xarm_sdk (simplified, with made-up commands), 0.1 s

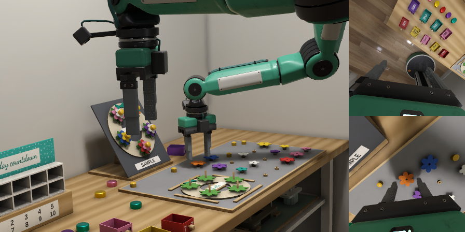R 496 -412 50, 0 -1 -100, -76 -65 1, 55. L 467 362 310, 0 0 -100, 0 -100 0, 110. Base. Camera 236 1246 483, 19 -96 -18, -98 -19 -4
right.set_servo_cartesian([495.5, -411.8, 49.8, 179.5, -0.2, -49.6])
right.set_gripper_position(424)
left.set_servo_cartesian([466.8, 362.4, 310.2, 179.9, 0.1, 0.0])
left.set_gripper_position(850)
base.move(0.0, 0.0, 0.0)

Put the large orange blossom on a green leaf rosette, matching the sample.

right.set_servo_cartesian([495.7, -412.3, 46.9, 179.5, -0.2, -49.6])
left.set_servo_cartesian([466.8, 362.3, 310.2, 179.9, 0.1, 0.0])
base.move(0.1, 0.1, 0.0)
